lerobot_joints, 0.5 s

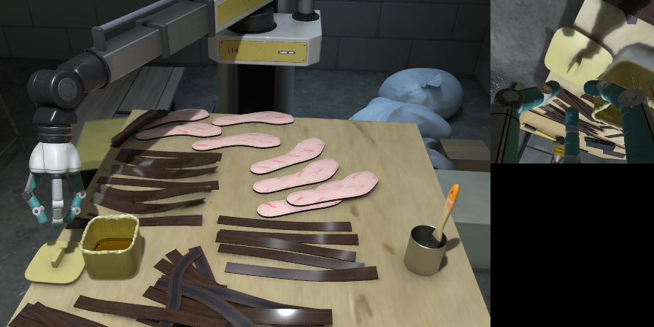R joints 23 166 163 11 -66 -115, 870 -297 98, 44 0 -90, 0 100 0, 34, tips 0 -25 147, 22 12 147, -22 12 147. Torso joints 420. Camera 1518 137 704, -82 -9 -57, -10 99 0
{"j1.pos": 22.6, "j2.pos": 165.9, "j3.pos": 163.4, "j4.pos": 10.5, "j5.pos": -65.6, "j6.pos": -114.9, "grip.pos": 24, "thumb_x.pos": 0.0, "thumb_y.pos": -25.3, "thumb_z.pos": 146.8, "index_x.pos": 21.8, "index_y.pos": 12.3, "index_z.pos": 146.8, "middle_x.pos": -21.7, "middle_y.pos": 12.4, "middle_z.pos": 146.9, "t1.pos": 419.8}

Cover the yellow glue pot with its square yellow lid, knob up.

{"j1.pos": 22.7, "j2.pos": 164.1, "j3.pos": 161.6, "j4.pos": 10.9, "j5.pos": -65.2, "j6.pos": -115.1, "grip.pos": 24, "thumb_x.pos": 0.0, "thumb_y.pos": -25.4, "thumb_z.pos": 147.3, "index_x.pos": 21.7, "index_y.pos": 12.2, "index_z.pos": 146.8, "middle_x.pos": -22.1, "middle_y.pos": 12.2, "middle_z.pos": 147.1, "t1.pos": 362.0}
